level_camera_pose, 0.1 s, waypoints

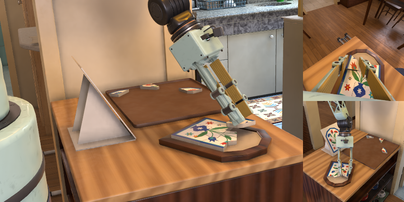R 203 366 1053, 48 82 -31, -54 0 -84, 47. Camera 439, -2 29 96, 100 7 0
R551591513548582469446500416047

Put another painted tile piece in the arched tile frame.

R551595514545582464447492416033
